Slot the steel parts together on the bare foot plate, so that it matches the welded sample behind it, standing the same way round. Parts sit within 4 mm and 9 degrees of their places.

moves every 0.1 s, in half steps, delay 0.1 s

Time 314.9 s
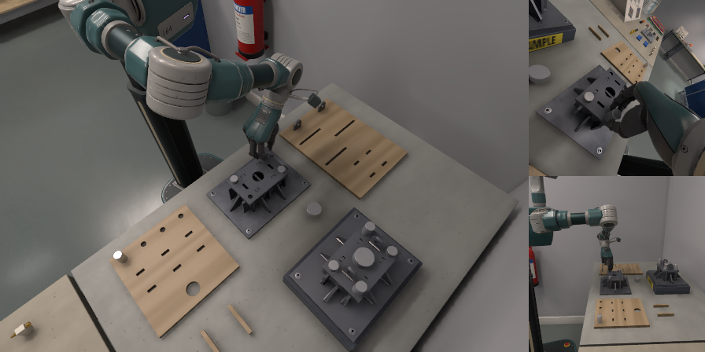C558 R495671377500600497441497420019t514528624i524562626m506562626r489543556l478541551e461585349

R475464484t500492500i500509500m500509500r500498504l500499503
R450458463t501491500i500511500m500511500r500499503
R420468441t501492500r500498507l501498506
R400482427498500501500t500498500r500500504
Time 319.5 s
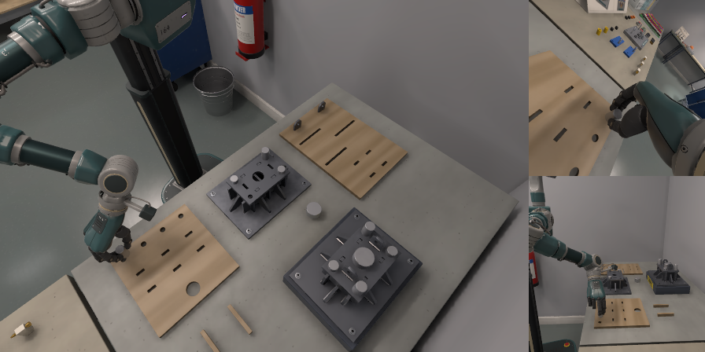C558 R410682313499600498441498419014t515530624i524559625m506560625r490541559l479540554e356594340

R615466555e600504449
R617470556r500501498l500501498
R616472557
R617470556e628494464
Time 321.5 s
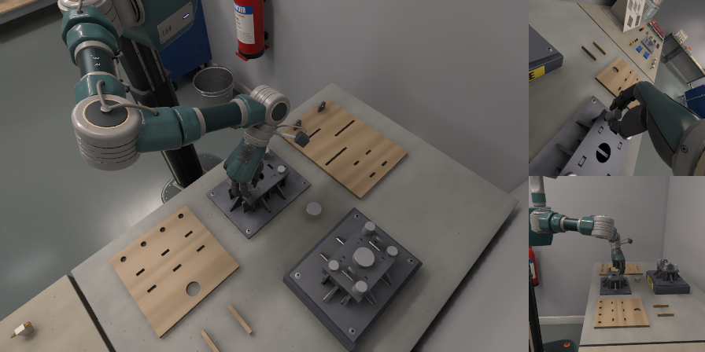C558 R485668345499600497441497419014t515530624i524559625m506560625r490543556l478542551e433595331

hold
hold
R496498501
hold
Rt502516495i499492498
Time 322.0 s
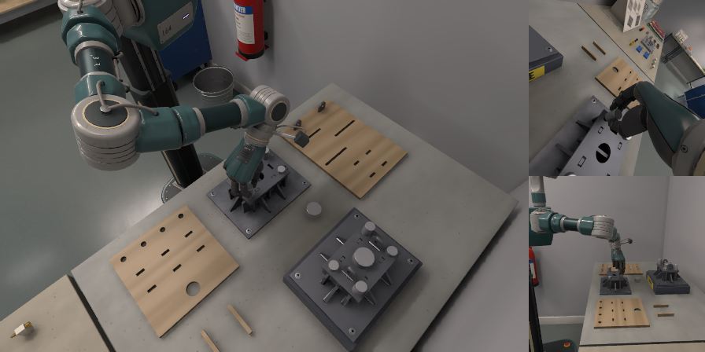C558 R485668345499600497441497419014t514530624i524559625m506560625r490543556l478542551e433595331

hold
hold
R501500504501500502500
R503502503503500503500e508496503
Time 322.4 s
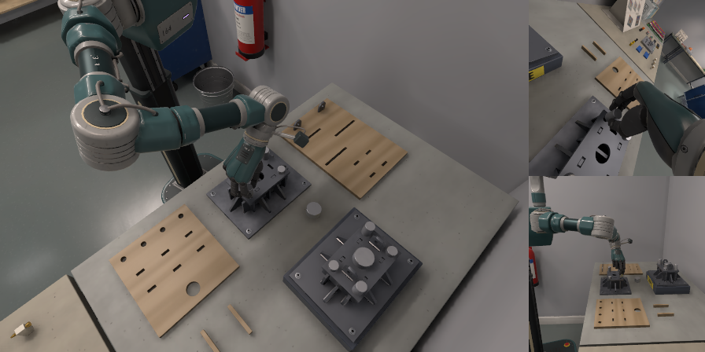C558 R485668345498600497441497419014t515531624i524559626m506560626r490543556l478542551e433595331

R503502503e510486503
R503504503503500501500e510482503
R501504504e508490503
R501500502501500502500e504488500
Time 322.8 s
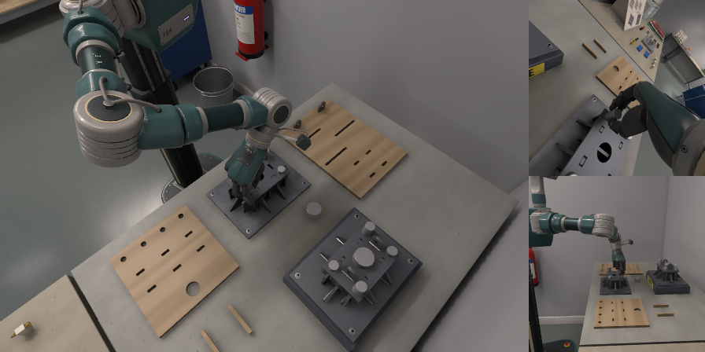C558 R485669345497600499441497419014t515531624i524559626m506560626r490543556l478542551e434593332

R497504503e504490500
R496504501
R497504503
R499506503
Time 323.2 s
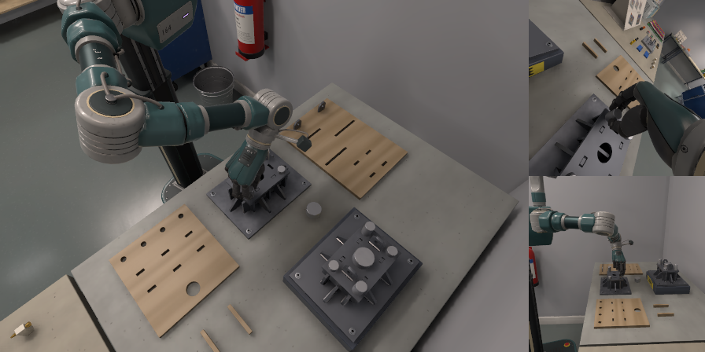C558 R485670345496600499441497419014t515531624i524559626m506560626r490543556l478542551e435592332

R499506503
R501508502
Re507494502
R500502504
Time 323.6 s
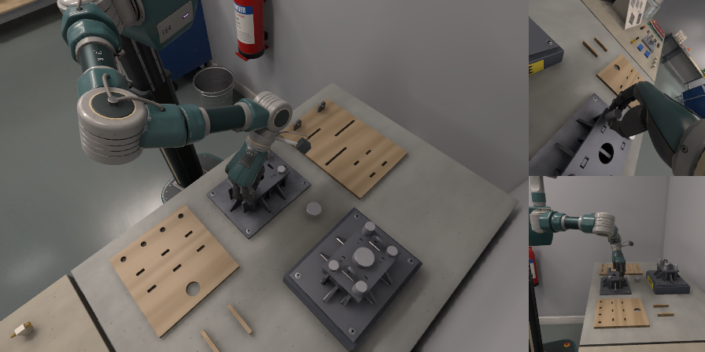C558 R485672345496600499441497419014t515531624i524559626m506560626r490543556l478542551e436592333

hold
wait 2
Rt501508498i499496499m500496498
R501498502t500501500i500499500m500499500
R501496502t500499500i500501500m500501500
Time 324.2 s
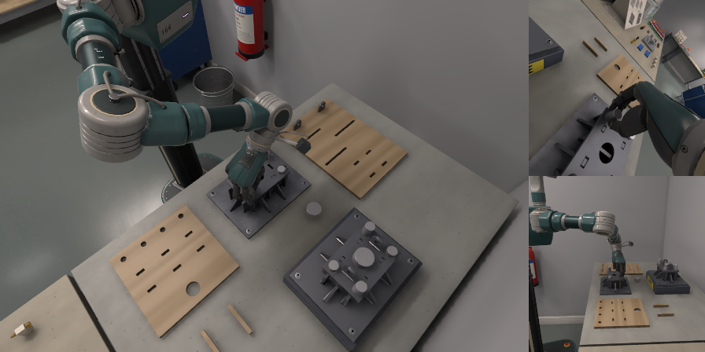C558 R485672345496600499441497419015t515530624i524559626m506561626r490543556l478542551e436591333

R499494503t500499500i500502500m500502500
R499486503t500498500i500502500m500502500
R500474506500498500500t500498500i500503500m500503500
R508456521500490500500t500493500i500510500m500507500r500500503l500499503e508458505
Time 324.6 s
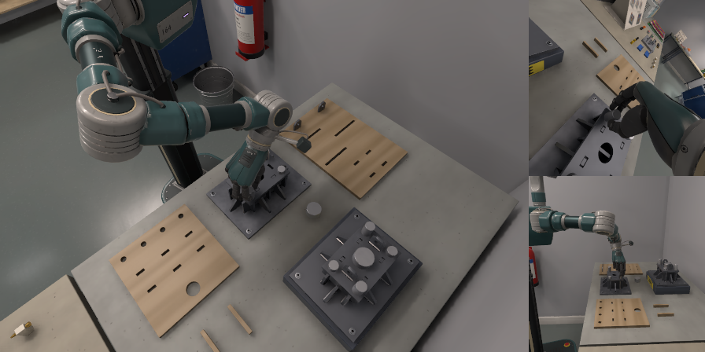C558 R485669345496600499441497419020t514527625i525562626m506564626r490543556l478542551e436590332

R517444540498480501500t500495499i499509499r500499504e525446516
R531452572498464501500t501498499i499505499m500504499r500498507l501498506e544456526
R540476594498452501500t501501500l501499504
R546494604497446499500r500501503l500500503
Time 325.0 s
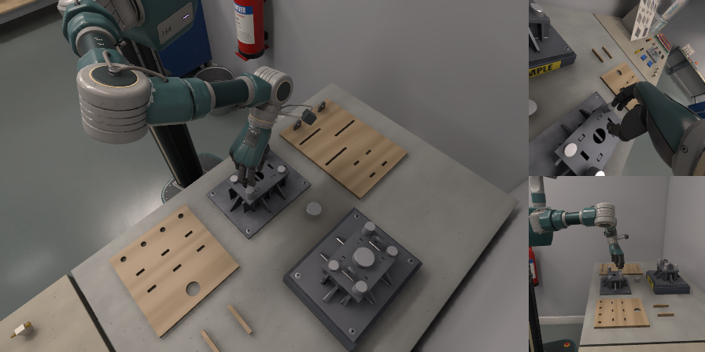C558 R491661357497600497461496408031t515523624i524570625m506570625r490541563l479539556e443581337

R546508604497446499500r500500502l500500502
R546514604497446499500r500500502
R546520604497446499500
R546524604499444498500r500499501l501500501
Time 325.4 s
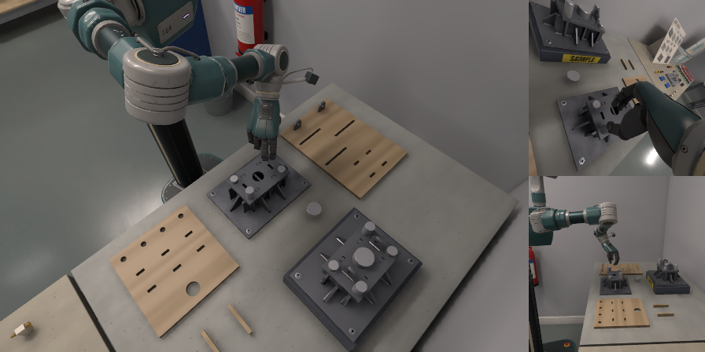C558 R499663375498600494493494400031t515524624i524570625m506570625r490541565l478539558e454582344

R546528604499444498500r500499501
R545532603499446498500e552530553
R545534603499446496500
R547538602499446496500
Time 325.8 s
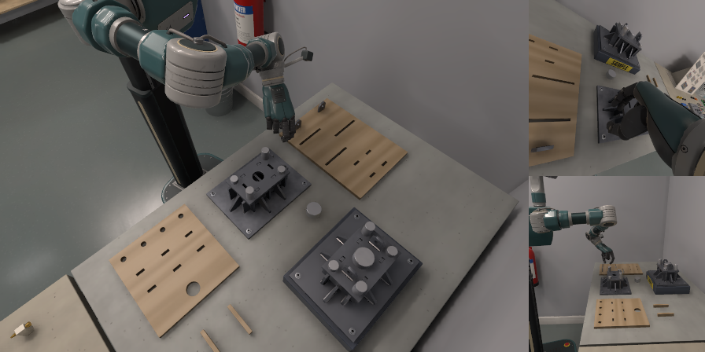C558 R510670397501600493535493407031t515524624i524570625m506570625r490540566l479539559e469587358

R547538600499446496500
R540540589499452498500
R533538575499460498500
R521532550501474497500
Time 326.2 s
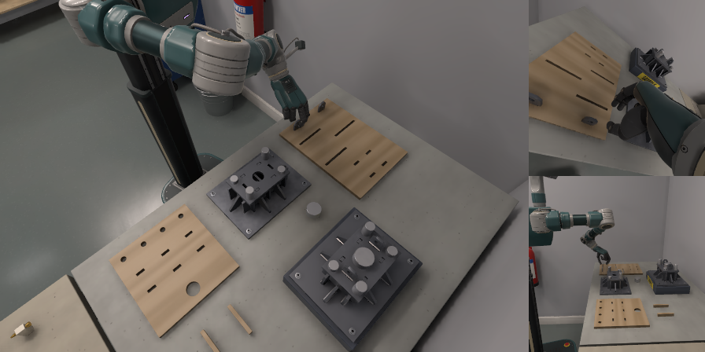C558 R519678415505600493564492424031t515524624i524570625m506570625r490540566l479539559e477591370

R511524530501484497500e504532509
R504514511
hold
hold
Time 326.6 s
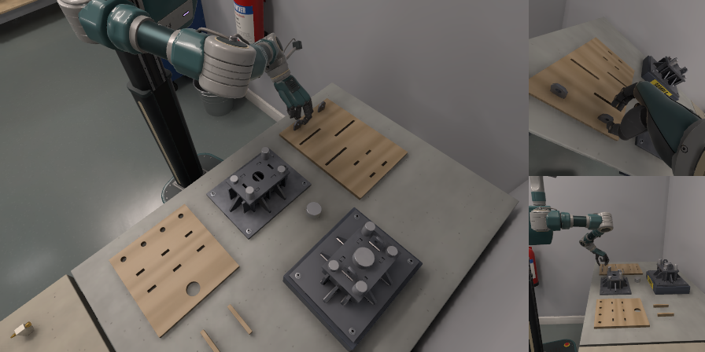C558 R521682419506600494569492429031t515524624i524570625m506570625r490540566l479539559e478596371

hold
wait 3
R501508502t500505500i500496500m500496500
R501520502
R499536503i500496500m500496500e496540500
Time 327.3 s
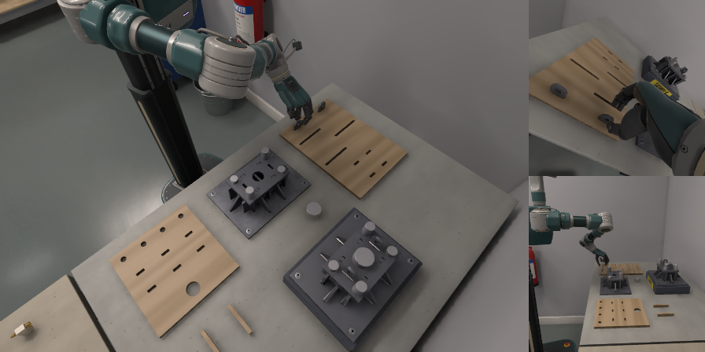C558 R521683419506600494569492428026t515527624i524568625m506568625r490540566l479539559e478597372

R498542501500502500500t500504500i500495500m500496500e489556493
R498538501t500504500m500496500e490550495
R500526500500500500500t500504500i500495500m500496500e496526501
R499514503t500504500i500495500m500496500
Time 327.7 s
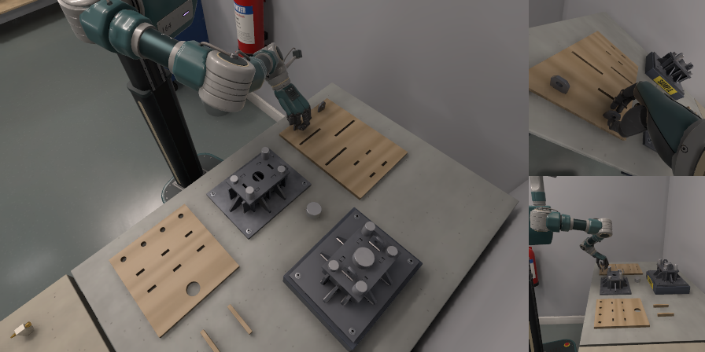C558 R521690419506600494569492428016t515532624i524562625m506563625r490540566l479539559e476605371

R499506503t500504500i500495500m500496500
Rt499504500i500495500m500495500
Rt499504500i500495500m500495500
Rt500504500i500495500m500495500
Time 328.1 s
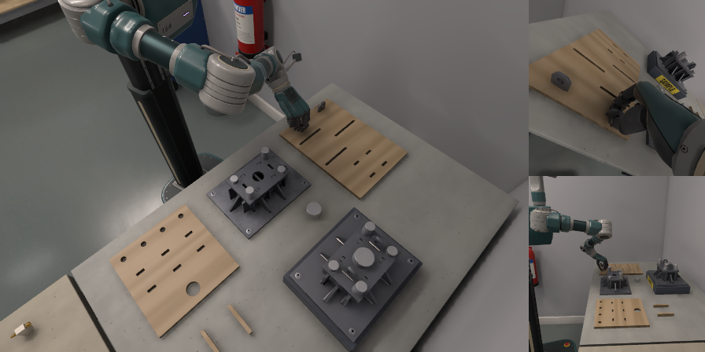C558 R521691419506600494569492428006t515536624i524556626m506557625r490540566l479539559e476606372

Rt500500499i500497500m500495500
Rt500504499i499497499m500499499
R499498503t501513496i498494497m500496497r500500498l500500499
R499490503t502520493i498492496m499494496r500500497l500500497
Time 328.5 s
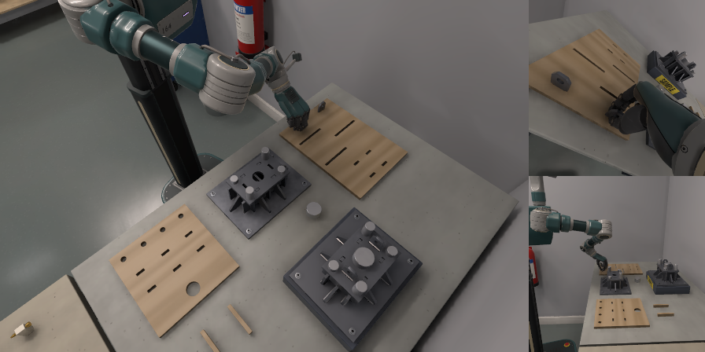C558 R521691419506600494569492428003t515536625i524553626m506554625r490540566l479539559e477606372

R498480501t503521492i498491496m499491496
R497468499500502500500i498490496r500500497l501500498
R495456493500506500500r500500497l501501498
R484440476500518500500l500501498
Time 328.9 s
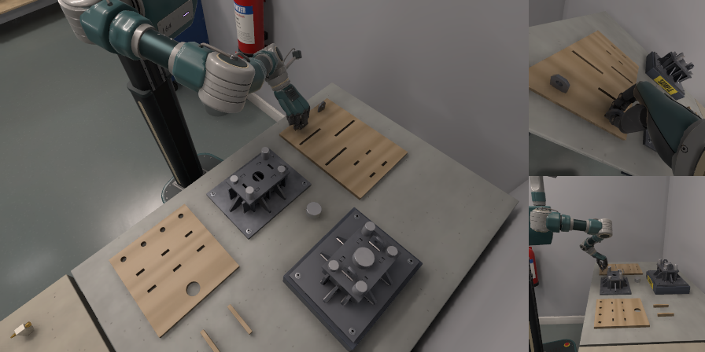C558 R521687418506600495568492428001t515538624i524553625m506554625r491540562l479540556e476602370

R471426453500532500500r500500497l500500498
R461426436500544500500l500500498e477458455
R455434427498550501500m500491495r500501497l500501498e475458458
R452446424498554501500
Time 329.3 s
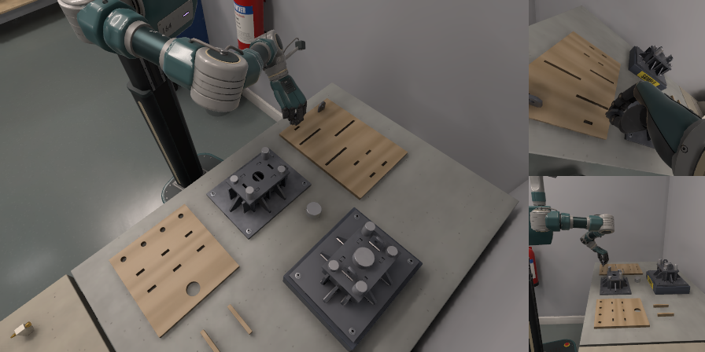C558 R515673408505600494550492414001t515538624i524553625m506554625r491540559l479540553e472594362

R451452422499556503500
R453460422501556502500t502520492r499501499l500501499
R453466422500554500500
R452472424498554501500
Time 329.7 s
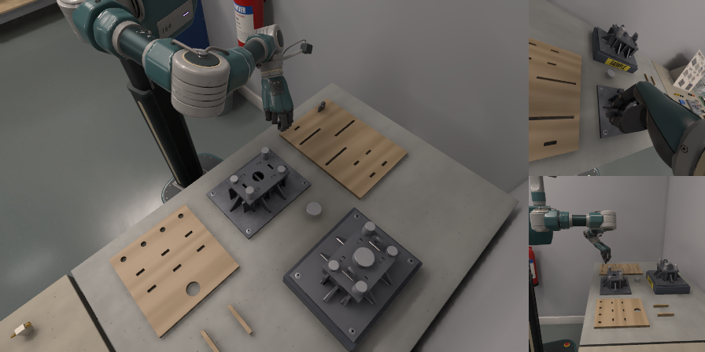C558 R505664393502600493514492401001t515538624i524553625m507554625r490541557l478542552e464591352

R452474424498554501500r500501499l500500499
R454480423499554503500
R454486423501554502500
R452492424498554501500
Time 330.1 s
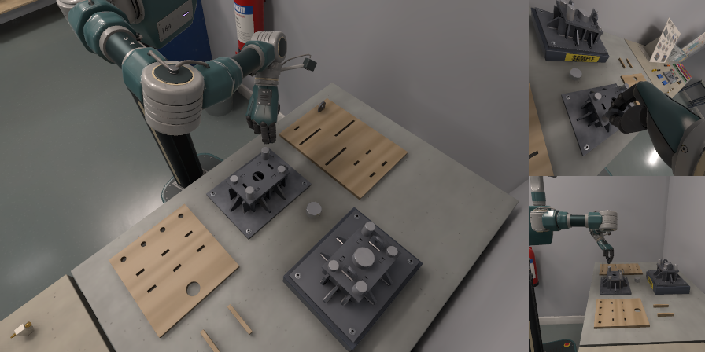C558 R496659377499600492477492403001t515538624i524553625m507554625r490542556l478542551e454591343

R452500424498554501500
R455512425498554501500
R455524427500552500500
R463542441500542500500
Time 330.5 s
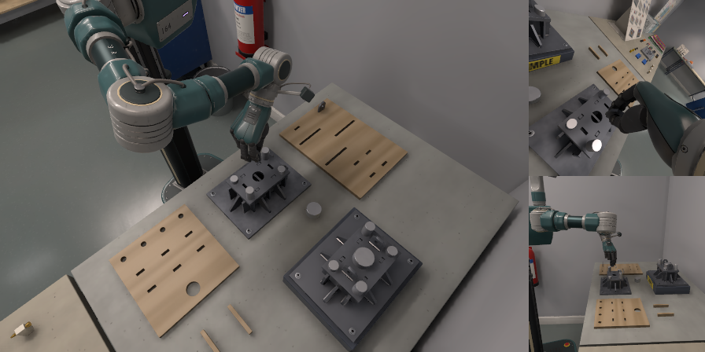C558 R486660361496600493443492418001t515538624i524553625m507554625r490542556l478542551e442593335

R471554458498530501500
R483550479498516501500
R493534494
R499516503500502500500
